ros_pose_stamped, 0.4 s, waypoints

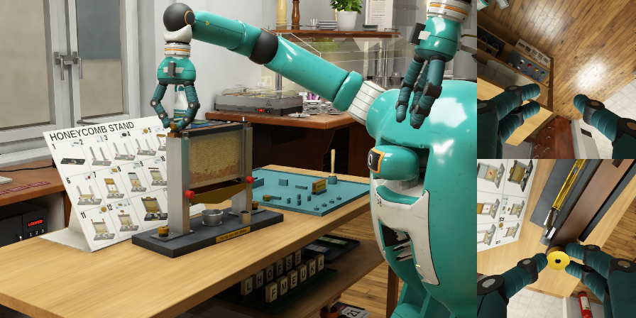R 557 -279 291, 10 9 -99, -81 59 -3, 19, tips 0 -18 145, 12 18 146, -12 17 146. L 376 324 365, 26 -10 -96, 44 90 3, 38, tips 0 28 146, 12 -27 146, -12 -27 147. Base. Camera 1004 1061 480, -41 -89 -19, -91 41 0
right_pose: {position: {x: 0.5571, y: -0.2791, z: 0.2914}, orientation: {x: -0.455, y: 0.888, z: 0.018, w: 0.064}}
right_gripper: {position: 0.0186}
right_thumb: {thumb_x: 0.0000, thumb_y: -0.0182, thumb_z: 0.1452}
right_index: {index_x: 0.0115, index_y: 0.0182, index_z: 0.1460}
right_middle: {middle_x: -0.0115, middle_y: 0.0168, middle_z: 0.1463}
left_pose: {position: {x: 0.3763, y: 0.3242, z: 0.3649}, orientation: {x: 0.226, y: 0.964, z: -0.018, w: 0.138}}
left_gripper: {position: 0.0379}
left_thumb: {thumb_x: 0.0000, thumb_y: 0.0283, thumb_z: 0.1457}
left_index: {index_x: 0.0115, index_y: -0.0268, index_z: 0.1465}
left_middle: {middle_x: -0.0115, middle_y: -0.0266, middle_z: 0.1467}
base: {forward: 0.0000, left: 0.0000, turn_left: 0.000}

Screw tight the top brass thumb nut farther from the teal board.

right_pose: {position: {x: 0.5549, y: -0.2802, z: 0.2913}, orientation: {x: -0.012, y: 0.998, z: 0.048, w: 0.049}}
right_gripper: {position: 0.0028}
right_thumb: {thumb_x: 0.0000, thumb_y: -0.0111, thumb_z: 0.1429}
right_index: {index_x: 0.0115, index_y: 0.0144, index_z: 0.1452}
right_middle: {middle_x: -0.0115, middle_y: 0.0117, middle_z: 0.1450}
left_pose: {position: {x: 0.3763, y: 0.3239, z: 0.3647}, orientation: {x: 0.226, y: 0.964, z: -0.018, w: 0.137}}
left_gripper: {position: 0.0373}
left_thumb: {thumb_x: 0.0000, thumb_y: 0.0284, thumb_z: 0.1457}
left_index: {index_x: 0.0115, index_y: -0.0269, index_z: 0.1464}
left_middle: {middle_x: -0.0115, middle_y: -0.0266, middle_z: 0.1469}
base: {forward: -0.0008, left: -0.0004, turn_left: 0.000}
